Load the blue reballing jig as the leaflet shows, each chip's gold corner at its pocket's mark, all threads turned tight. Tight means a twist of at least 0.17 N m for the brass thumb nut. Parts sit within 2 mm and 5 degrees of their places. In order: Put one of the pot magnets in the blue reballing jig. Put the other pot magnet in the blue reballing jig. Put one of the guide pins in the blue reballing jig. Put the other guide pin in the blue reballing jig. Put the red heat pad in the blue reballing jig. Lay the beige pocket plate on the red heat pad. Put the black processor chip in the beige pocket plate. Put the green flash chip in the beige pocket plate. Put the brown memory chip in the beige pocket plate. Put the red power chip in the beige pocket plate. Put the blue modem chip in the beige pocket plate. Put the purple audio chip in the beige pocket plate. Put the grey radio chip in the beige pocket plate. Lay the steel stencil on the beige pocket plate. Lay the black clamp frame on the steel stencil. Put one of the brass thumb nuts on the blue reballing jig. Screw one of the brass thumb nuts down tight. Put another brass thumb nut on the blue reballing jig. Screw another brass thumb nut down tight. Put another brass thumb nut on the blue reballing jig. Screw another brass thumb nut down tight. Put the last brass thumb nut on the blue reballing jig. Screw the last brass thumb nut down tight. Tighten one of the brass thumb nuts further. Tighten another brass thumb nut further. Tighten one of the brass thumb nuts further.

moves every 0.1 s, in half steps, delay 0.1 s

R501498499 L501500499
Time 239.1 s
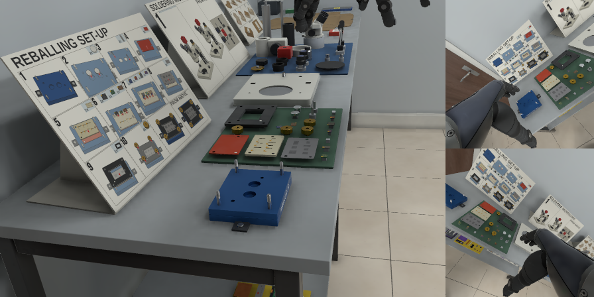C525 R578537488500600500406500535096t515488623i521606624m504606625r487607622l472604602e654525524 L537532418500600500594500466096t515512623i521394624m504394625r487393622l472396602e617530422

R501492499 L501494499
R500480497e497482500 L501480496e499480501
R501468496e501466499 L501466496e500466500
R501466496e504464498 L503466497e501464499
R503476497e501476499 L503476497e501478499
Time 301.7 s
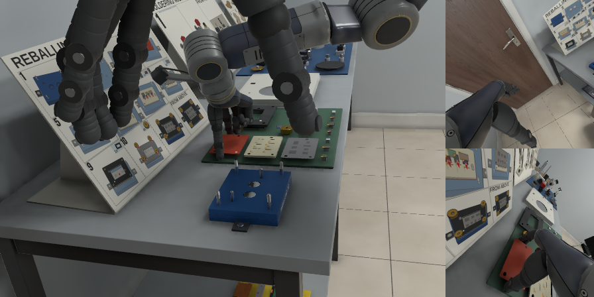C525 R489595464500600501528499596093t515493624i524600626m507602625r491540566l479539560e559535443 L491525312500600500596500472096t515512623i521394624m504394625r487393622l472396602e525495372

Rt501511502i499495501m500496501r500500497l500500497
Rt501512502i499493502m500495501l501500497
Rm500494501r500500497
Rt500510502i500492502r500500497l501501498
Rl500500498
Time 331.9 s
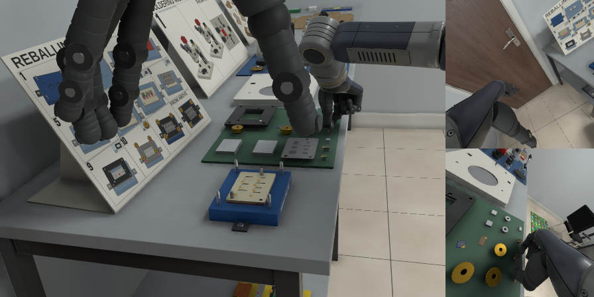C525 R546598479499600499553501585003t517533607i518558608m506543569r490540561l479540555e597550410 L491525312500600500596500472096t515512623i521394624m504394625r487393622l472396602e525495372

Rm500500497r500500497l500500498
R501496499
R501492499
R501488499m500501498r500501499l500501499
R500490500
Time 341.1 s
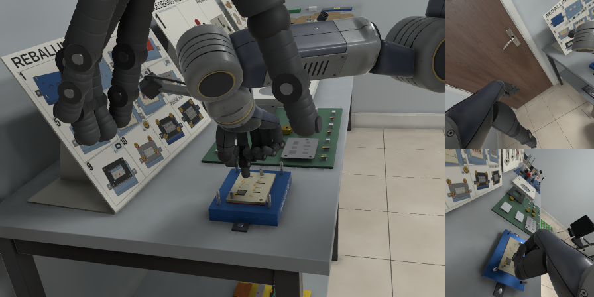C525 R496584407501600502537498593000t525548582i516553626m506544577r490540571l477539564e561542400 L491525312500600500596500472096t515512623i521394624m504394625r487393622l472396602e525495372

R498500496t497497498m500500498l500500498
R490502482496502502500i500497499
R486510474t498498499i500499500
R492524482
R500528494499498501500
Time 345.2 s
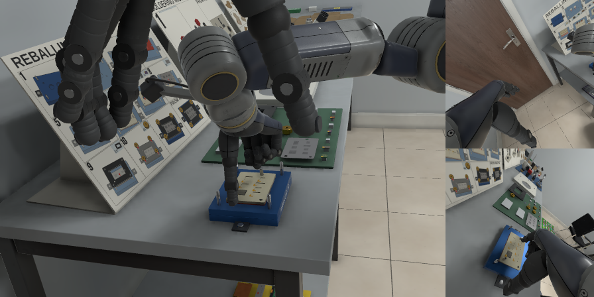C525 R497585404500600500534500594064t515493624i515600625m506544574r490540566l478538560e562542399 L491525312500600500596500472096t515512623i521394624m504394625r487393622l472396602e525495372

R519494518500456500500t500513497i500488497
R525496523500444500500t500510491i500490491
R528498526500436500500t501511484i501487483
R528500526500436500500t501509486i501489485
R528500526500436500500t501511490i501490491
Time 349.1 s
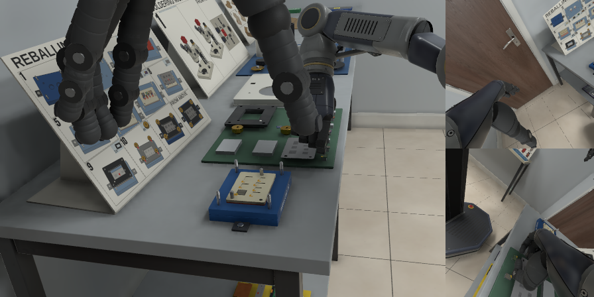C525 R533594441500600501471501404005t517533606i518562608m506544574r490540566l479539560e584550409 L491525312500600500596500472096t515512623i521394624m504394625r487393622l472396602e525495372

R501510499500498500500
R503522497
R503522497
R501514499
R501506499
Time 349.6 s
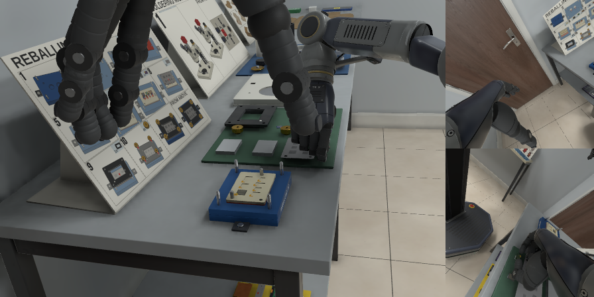C525 R533598441500600501471501404005t517533606i518562608m506544574r490540566l479539560e584550409 L491525312500600500596500472096t515512623i521394624m504394625r487393622l472396602e525495372

hold
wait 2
Rt500505500i500495500
hold
Rt500501500i500499500
Rt500501499i500499499m500500499r500500499l500500499
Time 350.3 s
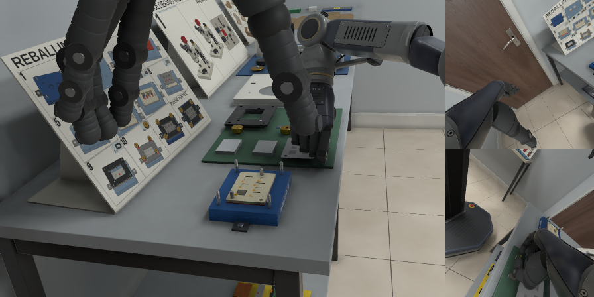C525 R533598441500600501471501404001t517536606i518559608m506544574r490540566l479539560e585550409 L491525312500600500596500472096t515512623i521394624m504394625r487393622l472396602e525495372

Rt501502498i501497498m500500497r500500497l501500497
hold
Rt500503499m500500497r500500497
Rm500500497r500500497l500500498
Ri500497499m500500497l500500498
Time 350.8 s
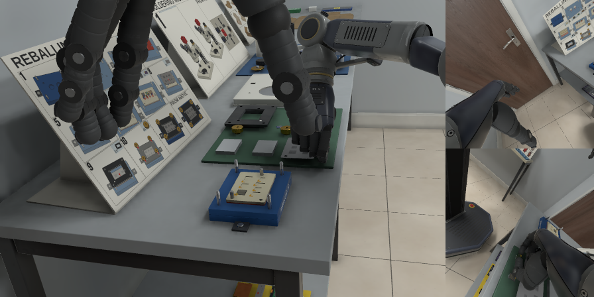C525 R533598441500600501471501404000t518536606i519558608m506544571r490540563l479539557e585550409 L491525312500600500596500472096t515512623i521394624m504394625r487393622l472396602e525495372

Rm500500497r500500497l500500498
Rm500500497r500500497l501501498
R500496500
R500490500m500501498r500501498l500501498
R501478499
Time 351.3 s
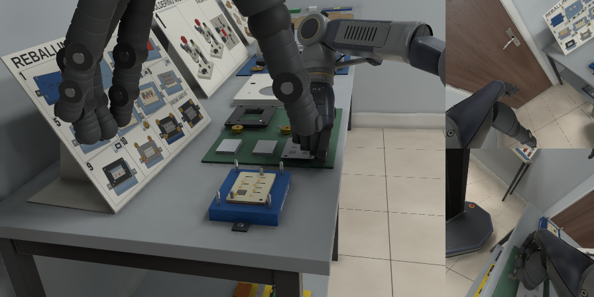C525 R533598441500600501471501404000t517536606i518558608m507544566r490540559l479540554e584550409 L491525312500600500596500472096t515512623i521394624m504394625r487393622l472396602e525495372

R501466499
R497460494m500500499r499501499l500501499
R487460488
R480460484e492500509
R472462480e501502520
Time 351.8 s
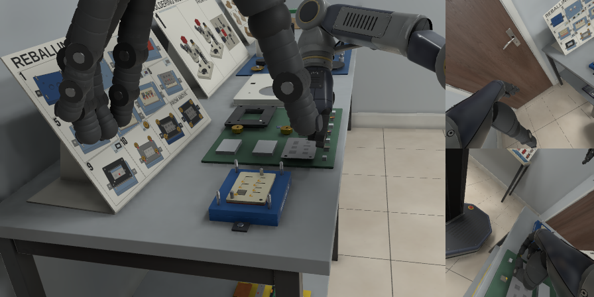C525 R531588439500600501472501404001t517536606i518558608m507544565r490541557l478541552e583550410 L491525312500600500596500472096t515512623i521394624m504394625r487393622l472396602e525495372

R451476462497500500500e495500517
R424492440
R410498429
R408498428497500503500
R410500429
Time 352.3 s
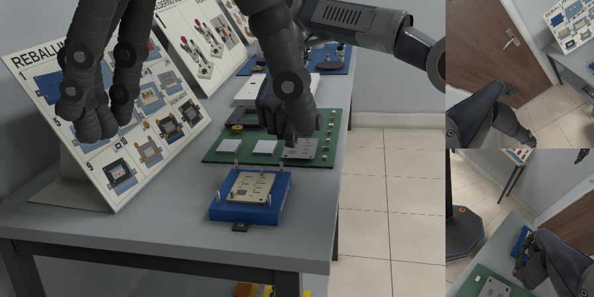C525 R513584426500600500472500404001t517536606i518558608m507544565r490541557l478541552e577549412 L491525312500600500596500472096t515512623i521394624m504394625r487393622l472396602e525495372

R416504435497500503500
R436522451
R459540467499502501500
R481542485
R496532496
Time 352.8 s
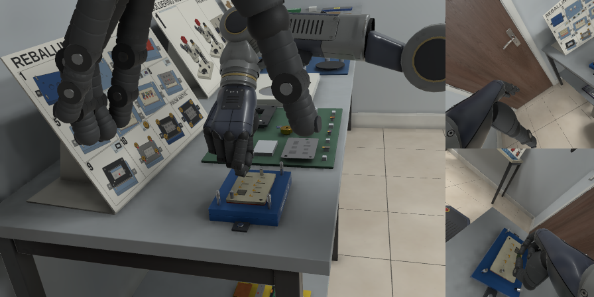C525 R495590413500600498471498404001t517536606i518558608m507544565r490541557l478541552e569546411 L491525312500600500596500472096t515512623i521394624m504394625r487393622l472396602e525495372

R501518499
hold
hold
hold
R504498501500502500500t501504498r500501500
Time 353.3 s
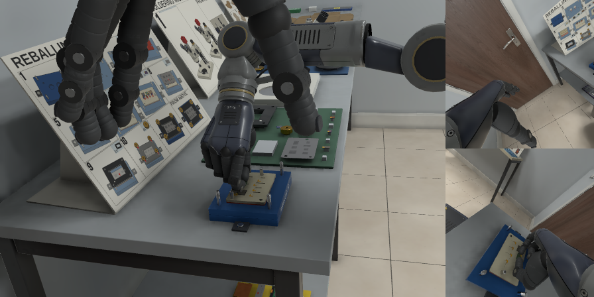C525 R495594413499600498471498404001t517536606i518558608m507544564r490541557l478541552e569546411 L491525312500600500596500472096t515512623i521394624m504394625r487393622l472396602e525495372

R506500503500506500500
hold
R503500500
hold
R503502500
hold
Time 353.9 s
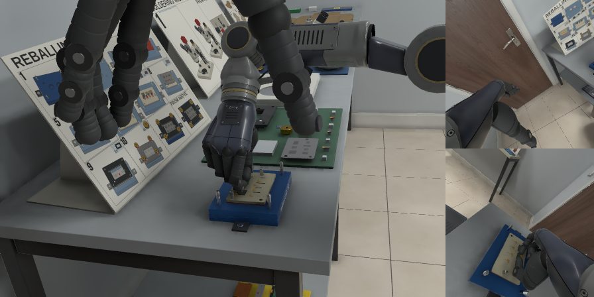C525 R495594413499600498469497405001t518536606i518558608m507544564r490542557l478541552e570547411 L491525312500600500596500472096t515512623i521394624m504394625r487393622l472396602e525495372

R501502499
hold
hold
hold
Rt500503499
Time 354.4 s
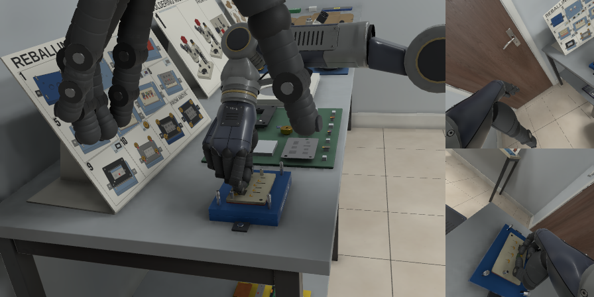C525 R495594413499600498469497405000t518536606i518558607m507544564r490542557l478541552e570547411 L491525312500600500596500472096t515512623i521394624m504394625r487393622l472396602e525495372

Rt500501500i500499500
Rt500499500i500501500
Rt500498500i500502500
Rt500496501i500503500
Rt500497501
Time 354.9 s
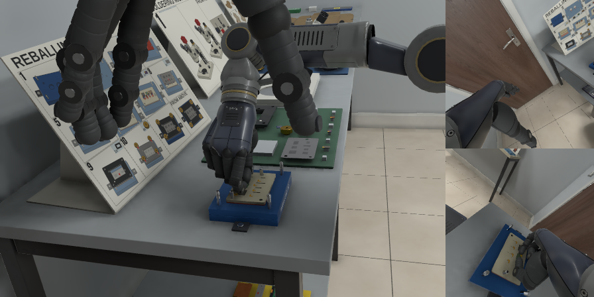C525 R495594413499600498469498405002t517535606i518559607m507544564r490542557l478541552e570547411 L491525312500600500596500472096t515512623i521394624m504394625r487393622l472396602e525495372

hold
Rt500498500
hold
hold
R503496500
R503494500i499501500
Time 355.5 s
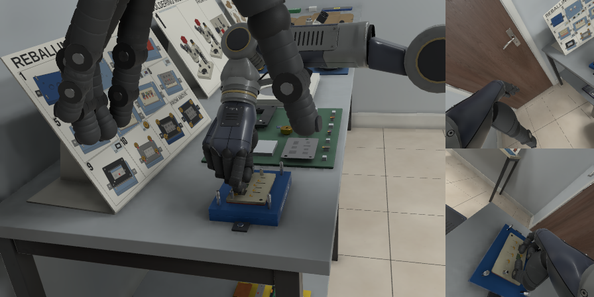C525 R495594413499600498469498405006t517532606i518561607m507544564r490542557l478541552e570547411 L491525312500600500596500472096t515512623i521394624m504394625r487393622l472396602e525495372

R500492500m500499503r500500502l500499502
R501494499m500499506r500498503l500500503
Rm500500506r501497504l500498505
Rm500500506r500498504l500500503
Rm500500502r500499503l500500502
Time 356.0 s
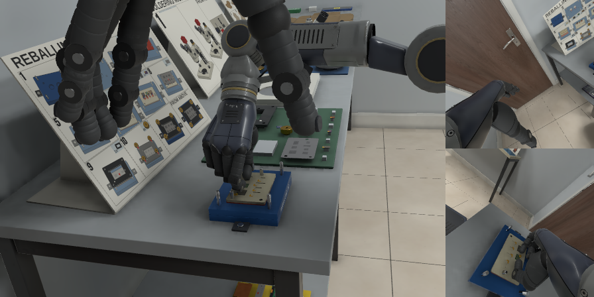C525 R495593413499600498469498405006t517532606i518562608m507544571r490539562l478540556e570547411 L491525312500600500596500472096t515512623i521394624m504394625r487393622l472396602e525495372

R501498501m500500503r500501504l501499503
R501486501r500500502l500500502
R501470501r500500502l500500501
R511458521500512500500r500500501l501500501
R521456547500526500500l501499501
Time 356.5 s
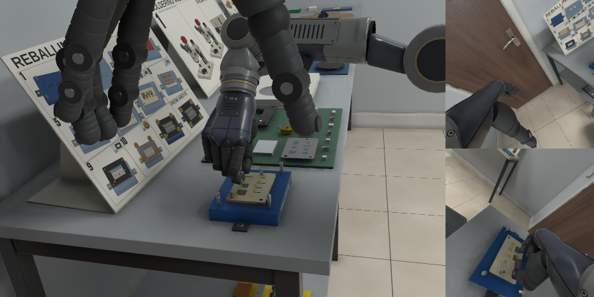C525 R496588415499600498465498406006t517532606i518562608m507544574r490540565l478540559e571547411 L491525312500600500596500472096t515512623i521394624m504394625r487393622l472396602e525495372

R534472581500540500500
R543488606500552500500
R549498617500560500500
R549500617500560500500
R548500616500558500500e510502501
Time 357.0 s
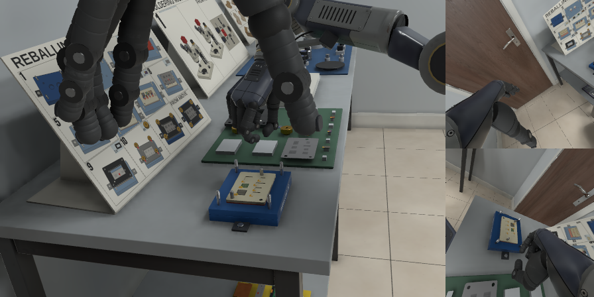C525 R507584443498600498426497433006t517532606i518562608m507544574r490540566l479539560e579549413 L491525312500600500596500472096t515512623i521394624m504394625r487393622l472396602e525495372

R548500616500558500500e499500501
R546500617501560499500
R548500619501560499500
R549500617503560500500
R548502616503558500500
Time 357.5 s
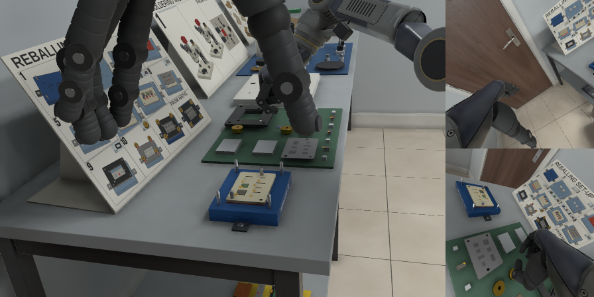C525 R521584475497600499401497484006t517532606i518562608m507544574r490540566l479539560e577549415 L491525312500600500596500472096t515512623i521394624m504394625r487393622l472396602e525495372

R537520592501546499500
R525544561501532499500
R512550531503518500500
R504542507
R500526497
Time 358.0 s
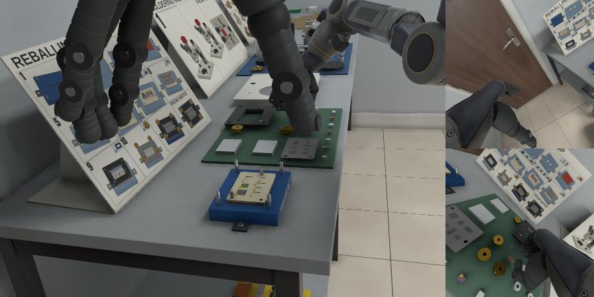C525 R527594490497600500401497511006t517532606i518562608m507544574r490540566l479539560e575548418 L491525313500600500596500472096t515512623i521394624m504394625r487393622l472396602e525495372

hold
hold
hold
hold
R500510497
R500520497
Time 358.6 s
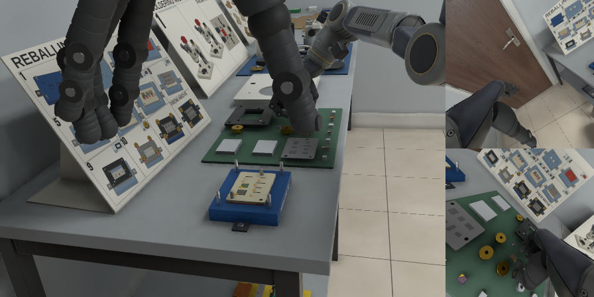C525 R526597490497600501401497510006t517532606i518562608m507544574r490540566l479539560e576548418 L491525312500600500596500472096t515512623i521394624m504394625r487393622l472396602e525495372

R500522497
R501514499
R501506499
hold
hold
Rt500505500i500496500
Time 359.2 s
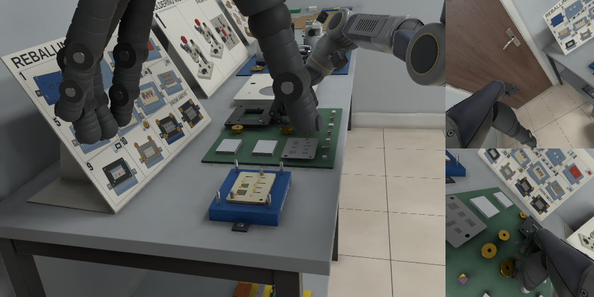C525 R526600490497600501401497510006t517532606i518562607m507544574r490540566l479539560e576548418 L491525312500600500596500472096t515512623i521394624m504394625r487393622l472396602e525495372

hold
Ri500496500
Ri500496500
Rt500498500i500499500
Rt501500499i501497499m500500498r500501498l500500498
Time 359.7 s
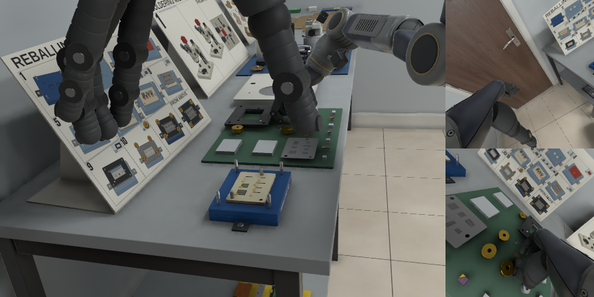C525 R526600490497600501401497510001t517536606i518559608m507544574r490540566l479539560e576548418 L491525312500600500596500472096t515512623i521394624m504394625r487393622l472396602e525495372

Rt501501498i501497498m500500497r500500497
Rt501503499i501496499m500500497l501500497
Rt500503499m500500497r500500497
Rm500500497r500500497l501501498
Rm500500497r500500497l500500498
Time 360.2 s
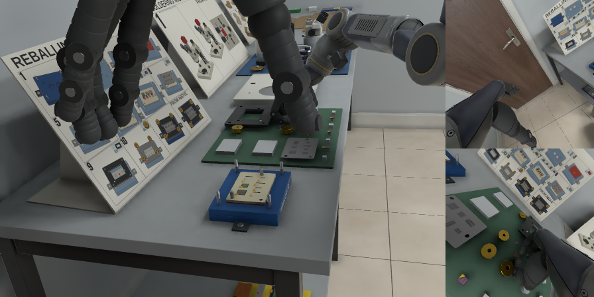C525 R526600490497600501401497510001t518535606i519558608m507544569r490540562l479539556e576548418 L491525312500600500596500472096t515512623i521394624m504394625r487393622l472396602e525495372

R503498497m500500497r500500497l500500498
R503490497m500500497l500500498
R501474499
R500458500t500504498i500496498m500501498r500501499l500501499
R495442487500488500500
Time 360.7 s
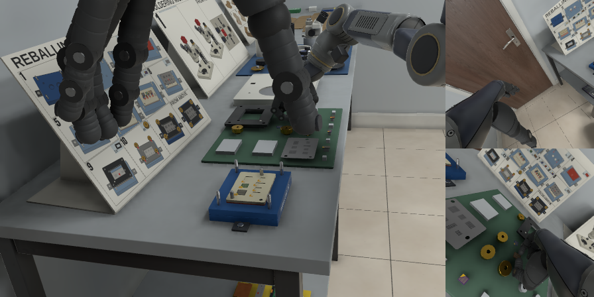C525 R526595490497600500401497510001t518535606i519558608m507544565r491540559l479540553e576548418 L491525312500600500596500472096t515512623i521394624m504394625r487393622l472396602e525495372

R489432468500466500500
R480442448500440500500r499501499l500501499e468488519
R474472429499420501500
R469492419497408500500
R469498416499402499500
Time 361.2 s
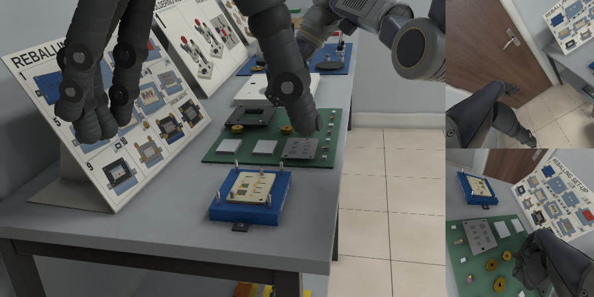C525 R520584475498600499412497453001t518535606i518558608m507545565r490541558l478541552e570546422 L491525312500600500596500472096t515512623i521394624m504394625r487393622l472396602e525495372

R470498415500402500500
R470498415499402501500
R474498426497414500500
R481498444499436499500
R484498455500452500500
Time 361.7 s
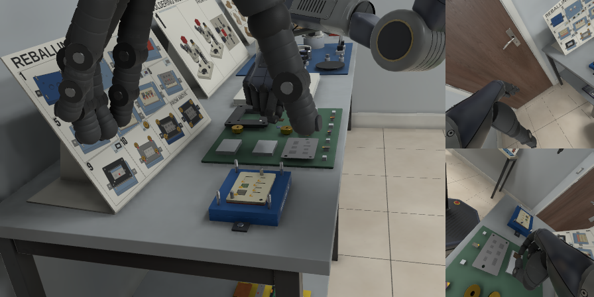C525 R513584455500600498473498404001t518535606i518558608m507545565r490541558l478541552e564543426 L491525312500600500596500472096t515512623i521394624m504394625r487393622l472396602e525495372

R485498461499456501500e502496524
R486498459499456501500e514496543
R486500454500448500500e510490551
R481500447500440500500e493482548
R480500440500434500500e477474545
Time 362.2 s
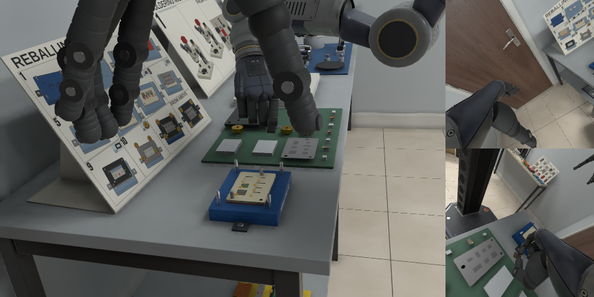C525 R508584443501600498521498402001t518535606i518558608m507545565r490541558l478541552e564541436 L492525312500600500596500472096t515512623i521394624m504394625r487393622l472396602e525495372

R475500430499422501500e457464537
R472498419497412500500e437454523
R470498415499406499500e421446503
R472502419500408500500e419448479
R477520434499424501500e432460461
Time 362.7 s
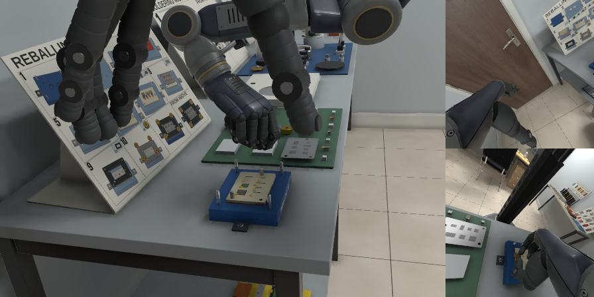C525 R501584425503600499581497441001t518535606i518558608m507545565r490541558l478541552e552531440 L491525312500600500596500472096t515512623i521394624m504394625r487393622l472396602e525495372

R484536452499446501500e450472456
R494540475500472500500
R500534492
R503518500
hold
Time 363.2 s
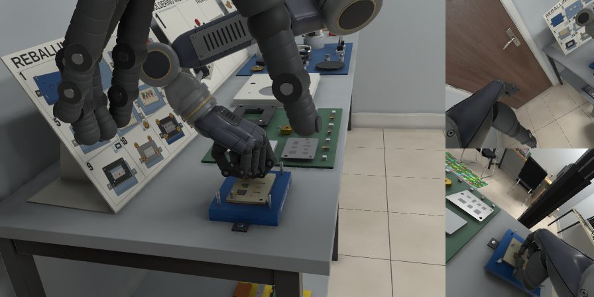C525 R497593416503600499596497472001t518535606i518558608m507545565r490541558l478541552e541525431 L491525312500600500596500472096t515512623i521394624m504394625r487393622l472396602e525495372

hold
hold
hold
R501500501499498501500
hold
R503502500
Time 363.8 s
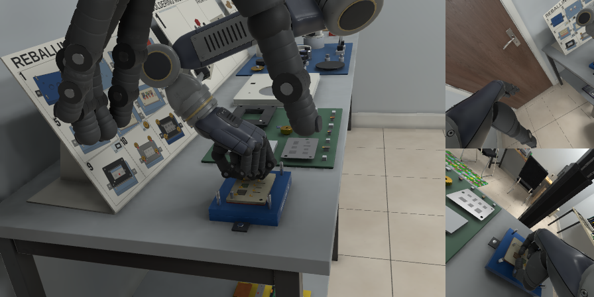C525 R497594416502600499596497472001t518535606i518558608m507545565r490541558l478541552e541525432 L491525312500600500596500472096t515512623i521394624m504394625r487393622l472396602e525495372

hold
hold
R501500499
hold
hold
hold
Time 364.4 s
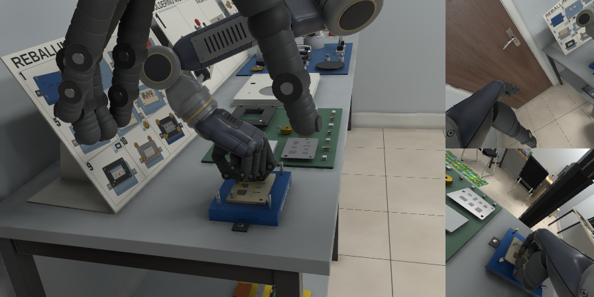C525 R497594416502600499596497472001t518535606i518558608m507545565r490541558l478541552e541525431 L491525312500600500596500472096t515512623i521394624m504394625r487393622l472396602e525495372

Rt500503499r500501500
Rt500501500i500498499
Rt500499500i500501500r500499500
Rt500498500i500502500r500499500
Rt500497501i499504500
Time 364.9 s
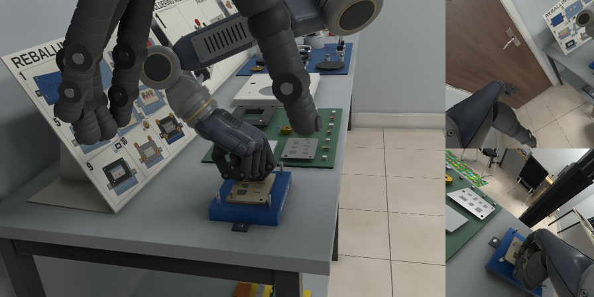C525 R497594416502600499596497472002t517534606i518558608m507545565r490541558l478541552e541525431 L491525312500600500596500472096t515512623i521394624m504394625r487393622l472396602e525495372

Rt500498500m500499503r500500502l500499502
Rm500499505r500500504l500499504
R503498500i500501500m500499505
R503496500m500500505r500500503l501499504
R503494500m500500504r500500502l501499503
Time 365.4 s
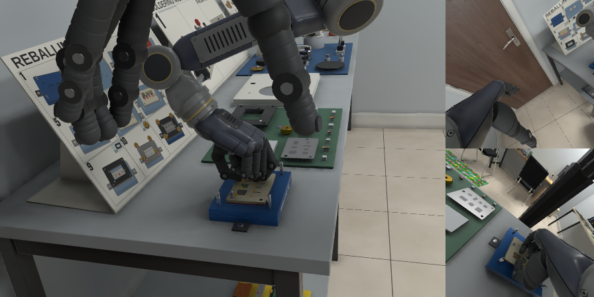C525 R497594416502600499596497472005t517532606i518562608m507543569r490541561l478540556e541525431 L491525312500600500596500472096t515512623i521394624m504394625r487393622l472396602e525495372

R503492500m500500502r500500502
Rm500500502r500500502l500500502
R503496500r500500502
Rr500500502l500500501
hold
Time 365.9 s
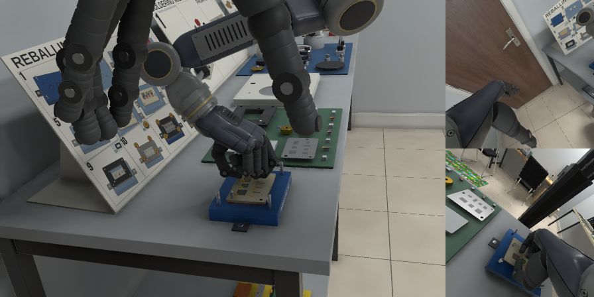C525 R497593416502600499596497472005t517532606i518562608m507543573r490541565l478539559e541525432 L491525312500600500596500472096t515512623i521394624m504394625r487393622l472396602e525495372

Rm499500501
R501488499
R501474499
R503462500
R503458500
R503468500
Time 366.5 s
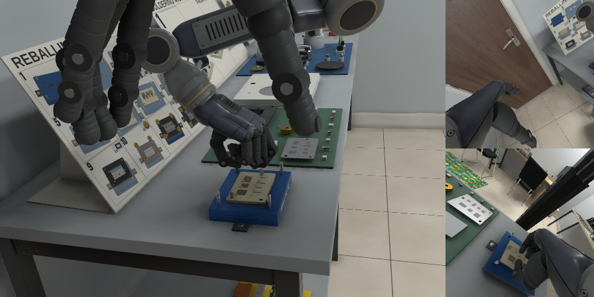C525 R497586416502600499596498472005t517532606i518562608m506543574r490541566l478539560e542525434 L491525312500600500596500472096t515512623i521394624m504394625r487393622l472396602e525495372

hold
R503496500501500499500
hold
hold
Rt507503502i500503502m500500502
Rt528516502i498522510m499504521r500498509l501499503
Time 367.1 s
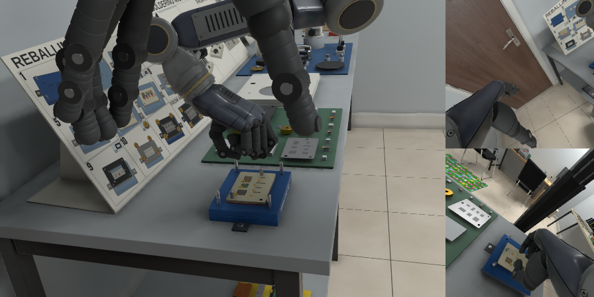C525 R497584416503600499596497472005t518532606i518562608m506543574r490541566l478539560e542525434 L491525312500600500596500472096t515512623i521394624m504394625r487393622l472396602e525495372

Rt543533493i502558505m498539549r498512539l499502522
Rt541548479i506571490m498592537r494558553l491529543
Rt518554467m499600509r493601524l480572531
Rt496543472i507524486m500569483l483576508
Rt489525482i504507493m501520489l487551487
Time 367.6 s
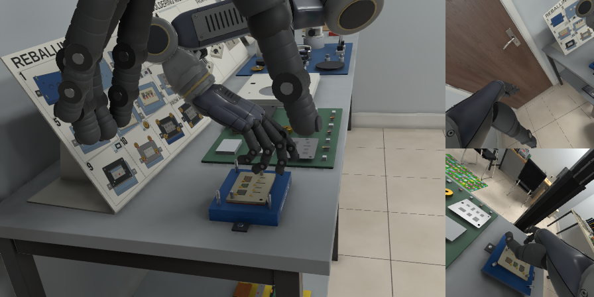C525 R498584416503600499596497472034t569587585i523636604m504636617r483615618l466586606e542525434 L491525312500600500596500472096t515512623i521394624m504394625r487393622l472396602e525495372

Rt490509494i501497503m500503497l498517488
Rt495492506i493472520m499475513r500488508l500500499
Rt492476513i491438527m499424508r503443516l503477511
Rt484462512i493420518m501406478r506408489l512436504
Rt472454501i498436504m503428453r506420457l516427474
